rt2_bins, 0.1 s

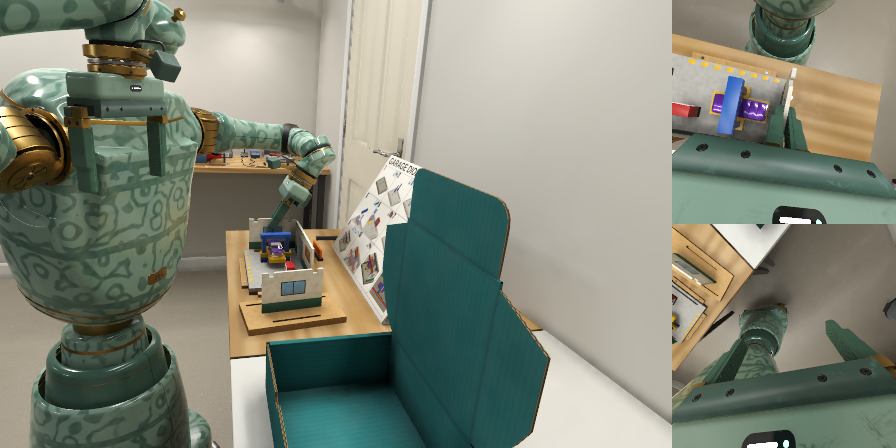R 340 -268 296, 0 0 -100, 0 -100 0, 110. L 323 234 91, -44 -26 -86, -51 86 0, 4. Base. Camera 745 -716 410, -25 92 -29, 96 28 6

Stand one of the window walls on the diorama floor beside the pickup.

0 128 128 128 128 128 128 0 128 128 126 128 128 128 255 128 128 128
